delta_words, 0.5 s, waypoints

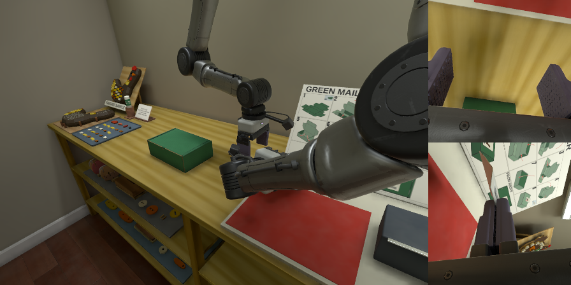R 160 324 485, 74 26 62, 19 -97 17, 0. L 99 338 613, 0 100 0, -65 0 -76, 94. Base. Camera 478, -3 45 89, 100 7 0

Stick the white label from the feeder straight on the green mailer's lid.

R right 0 tipaway 0 close 1 L left 1 away 1 B483557509
